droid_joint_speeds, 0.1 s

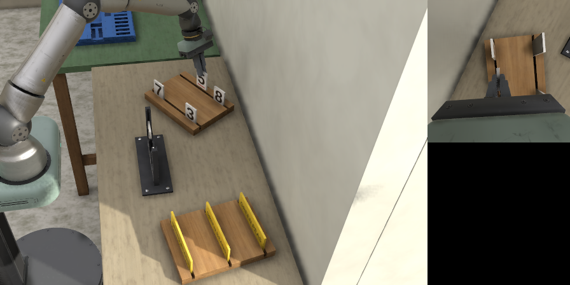R joints -36 42 -11 73 -14 64 -88, 623 248 116, 19 -29 -94, -85 -53 -1, 5. Torso joints 456. Camera 348 -1098 1170, 17 68 -71, 98 -20 4

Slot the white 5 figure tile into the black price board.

[-0.11, -0.52, -0.29, 0.66, 0.06, -0.08, 0.12, 1.00, 0.004]
